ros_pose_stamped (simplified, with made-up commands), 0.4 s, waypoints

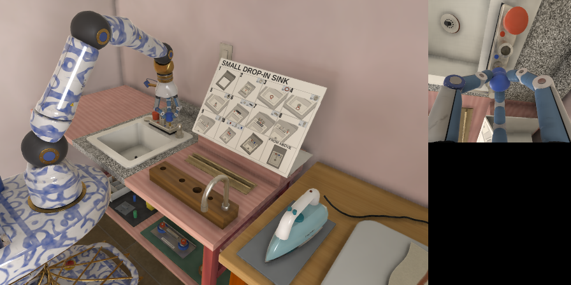R 553 46 818, 11 1 -99, 96 -25 10, 26, tips 0 -20 146, 17 10 145, -19 11 146. Base. Camera -183 -779 1340, 68 53 -51, 65 -76 6
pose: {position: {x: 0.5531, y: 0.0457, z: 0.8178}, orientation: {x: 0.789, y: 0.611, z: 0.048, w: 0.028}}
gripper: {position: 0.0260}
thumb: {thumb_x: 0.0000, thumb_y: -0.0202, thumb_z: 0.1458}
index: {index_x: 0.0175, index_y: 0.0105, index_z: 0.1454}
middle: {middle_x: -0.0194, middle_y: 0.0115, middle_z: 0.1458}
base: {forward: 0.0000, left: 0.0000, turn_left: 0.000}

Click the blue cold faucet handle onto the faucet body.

pose: {position: {x: 0.5554, y: 0.0462, z: 0.8119}, orientation: {x: 0.790, y: 0.612, z: 0.031, w: 0.022}}
gripper: {position: 0.0116}
thumb: {thumb_x: 0.0000, thumb_y: 0.0017, thumb_z: 0.1344}
index: {index_x: -0.0076, index_y: -0.0054, index_z: 0.1294}
middle: {middle_x: 0.0080, middle_y: -0.0046, middle_z: 0.1281}
